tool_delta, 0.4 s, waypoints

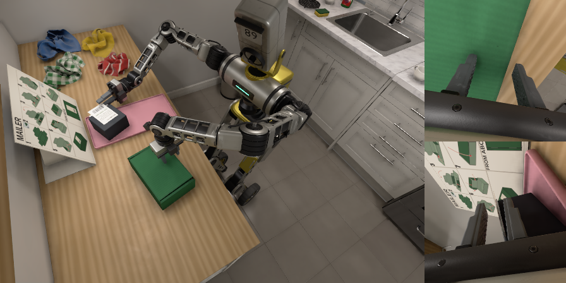R -460 780 741, -60 9 -79, 5 100 7, 24. L -110 767 465, 6 100 5, 76 -7 65, 50. Base. Camera 864, 6 81 58, 100 -7 0

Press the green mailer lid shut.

R500500501500500500500 L500499508499500500501 B500500500
